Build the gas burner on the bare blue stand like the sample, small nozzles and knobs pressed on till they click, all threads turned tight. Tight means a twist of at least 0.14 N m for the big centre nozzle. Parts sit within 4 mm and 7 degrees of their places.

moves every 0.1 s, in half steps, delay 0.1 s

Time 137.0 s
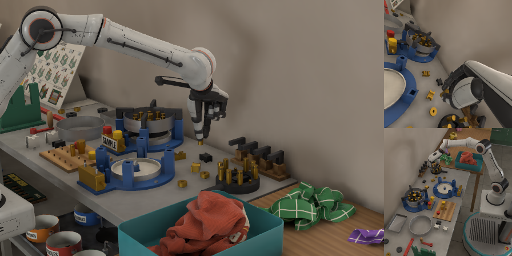C518 R507642674499600509524492597003t521555676i534582678m509578677r486561579l469560572e409554614

R592510464500508497500
R586514466500508497500
R555518478
R525520490
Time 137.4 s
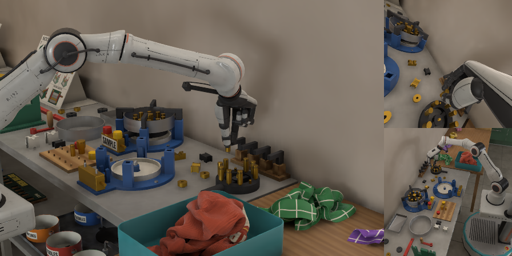C518 R527646667500600509529492595003t521555676i534582678m509578677r486561579l469560572e422568613

R506512498
R500504500
R498500501
hold
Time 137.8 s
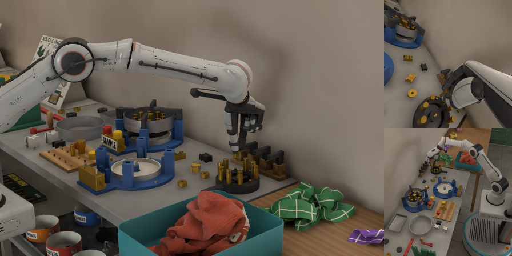C518 R529648666501600509530491595003t521555676i534582678m509578677r486561579l469560572e423569613

hold
hold
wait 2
R494498502
hold
